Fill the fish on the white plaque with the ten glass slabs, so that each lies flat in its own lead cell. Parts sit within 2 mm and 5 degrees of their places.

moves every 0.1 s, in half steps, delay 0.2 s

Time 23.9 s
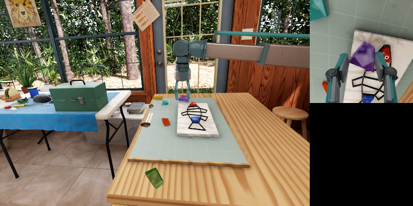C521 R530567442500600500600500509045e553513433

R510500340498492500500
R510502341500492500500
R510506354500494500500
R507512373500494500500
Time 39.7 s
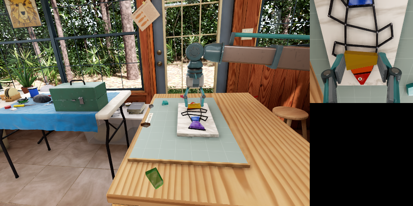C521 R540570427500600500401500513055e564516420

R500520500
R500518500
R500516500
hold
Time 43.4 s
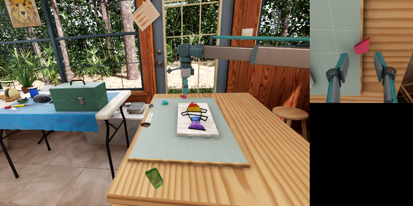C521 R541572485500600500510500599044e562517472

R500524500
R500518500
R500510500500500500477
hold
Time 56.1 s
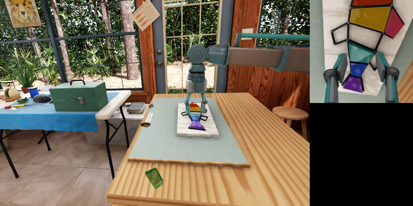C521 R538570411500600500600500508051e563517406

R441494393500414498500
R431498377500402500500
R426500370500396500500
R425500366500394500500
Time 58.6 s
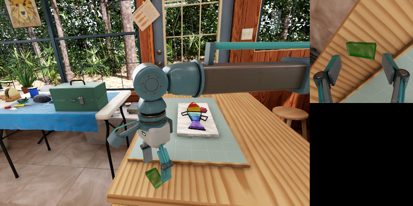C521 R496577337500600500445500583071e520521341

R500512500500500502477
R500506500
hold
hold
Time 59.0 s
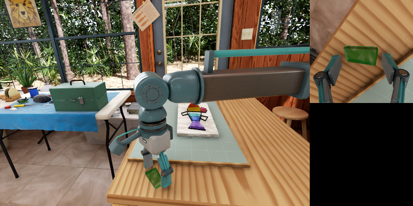C521 R496581337500600500445500583067e520525341

hold
hold
R500498500500500500492
R500486500
R502470500
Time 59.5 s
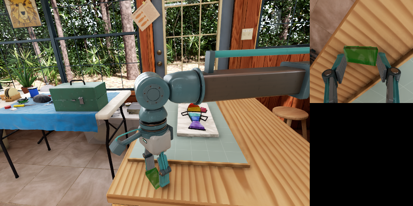C521 R496581337500600500445500583053e521525341

R503448507500504500500
R510432516500514500500
R521432542500534498500
R537444571500558498500
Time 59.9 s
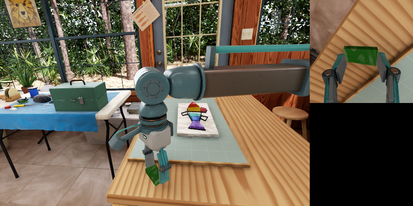C521 R496577337500600500445500584053e521522341

R554466604500584500500
R566484626500604500500
R574494640500614500500
R576498642500618500500
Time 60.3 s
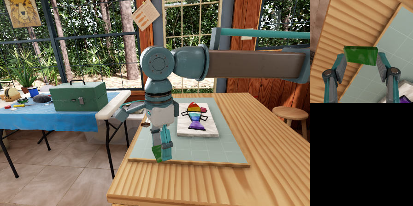C521 R501568347500600500471500596053e526513350

R576500642500620500500
R576500644500620498500
R576500644500620498500
R576500644502620498500
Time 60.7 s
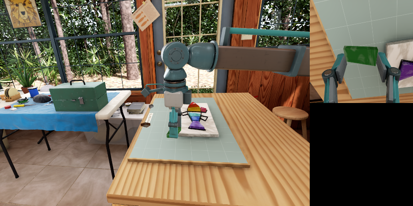C521 R514567371499600499538501593053e539513371

R576500644502620498500
R574502642502618500500
R568508631500608500500
R561512611500594500500
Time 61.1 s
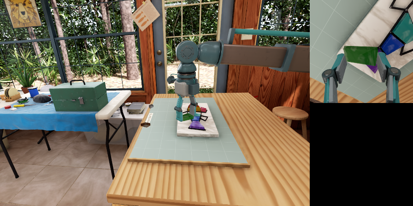C521 R527567395500600500588500547053e551513392

R544516580500568500500
R526514549502542500500
R512510524502520498500
hold
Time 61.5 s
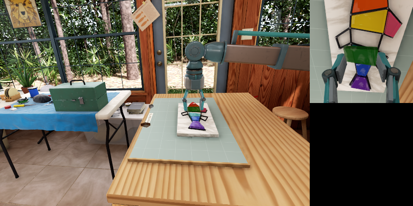C521 R537568413500600499600500496053e562515409

hold
hold
hold
R500506500
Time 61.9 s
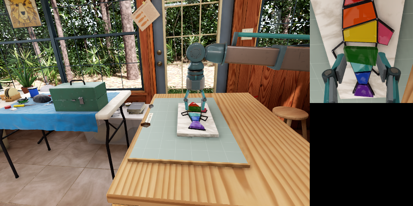C521 R539570418500600500599500483053e563516412

R500512500
R500518500
R500520500
R500518500
R500516500
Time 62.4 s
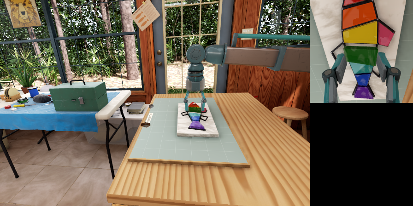C521 R539572418500600500599500483053e563517412

hold
hold
hold
R500502500500502500510
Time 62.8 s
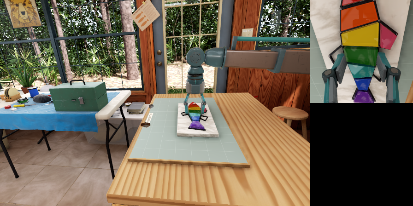C521 R539574418500600500599500483053e563520412

R500502500500502500506
hold
hold
R500498500
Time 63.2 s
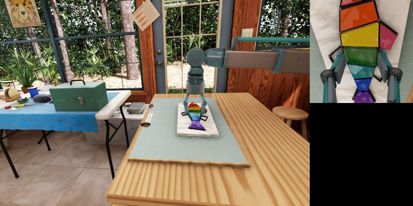C521 R539575418500600500598500482060e563520412

R500490500
R500482502
R495472505
R486466512500504500477
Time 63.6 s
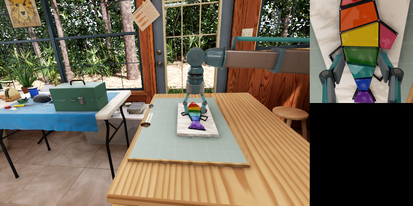C521 R539574418500600500598500482059e563519412

R465472529500512500500
R439480549500522500500
R413490571500532500500
R395496586500540500500
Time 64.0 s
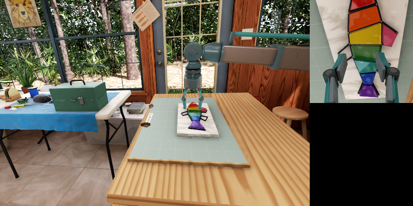C521 R536569421500600500598500479046e561515413

R383498594500544500500
R380500600500546502500
R378500600500546502500
R383502598500546500500
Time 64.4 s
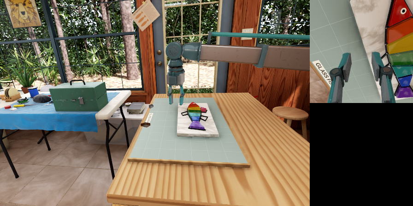C521 R518568435500600500590500457036e544514426

R390508589500542500500
R404512578500536500500
R432516556502526500500
R460514536502516500500
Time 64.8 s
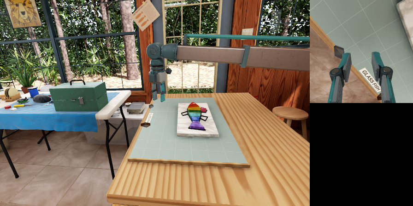C521 R499569451500600500576499435036e524514441

R481508517
hold
hold
hold
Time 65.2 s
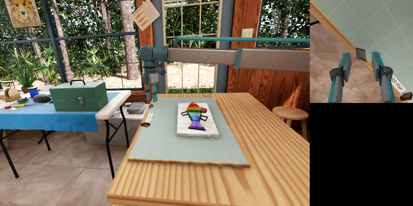C521 R492571457501600500570500428036e515516448

R500508498
R500516498
R500526498
R498530500
R498530500
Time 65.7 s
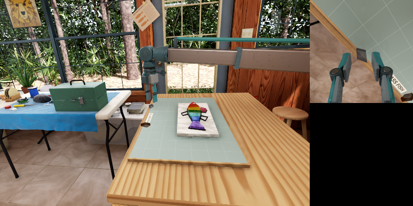C521 R492572457500600500570500428036e515517448

R500526500
R500518500
R500510500500500502477
hold
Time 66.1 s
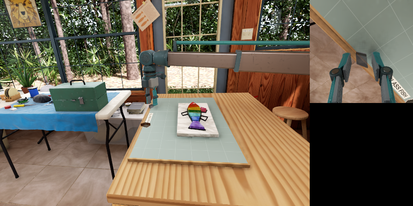C521 R492576457500600500570500428036e515521448

hold
hold
hold
hold
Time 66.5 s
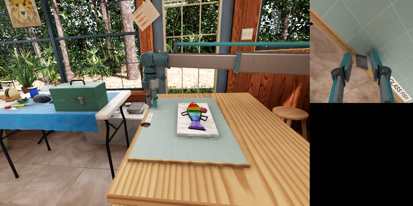C521 R492578457500600500570500428028e515522448

R500498500
R500488500500500500492
R500474500
R502456498500496500500
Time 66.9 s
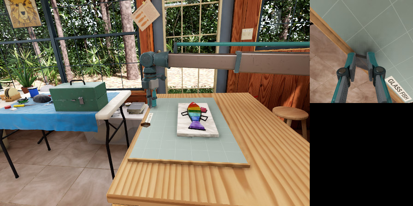C521 R492578457499600500570500428019e515522448

R507446493500488498500
R515448484500468498500
R525458474500446500500
R534474463500424500500
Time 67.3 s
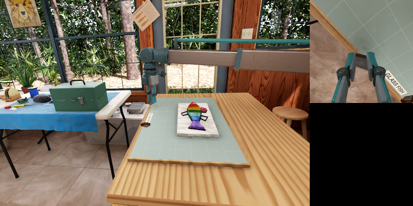C521 R492572457500600500571500430019e515517448

R542488456500406500500
R547498451500396500500
R549500449500392500500
R549500449498392500500
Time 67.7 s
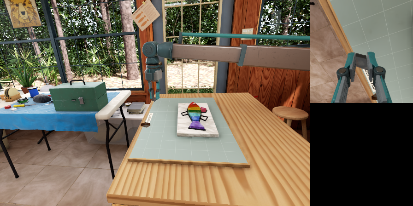C521 R496566452500600500590500456019e520512443

R547500447498390498500
R547500447500390498500
R549500447500390500500
R549500449500390500500
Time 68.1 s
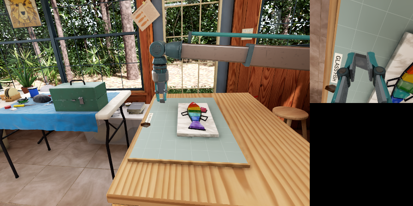C521 R505566443500600500597500524019e529512435

R549500449500390500500
R547500449500390500500
R547500449500390500500
R549500449500390500500
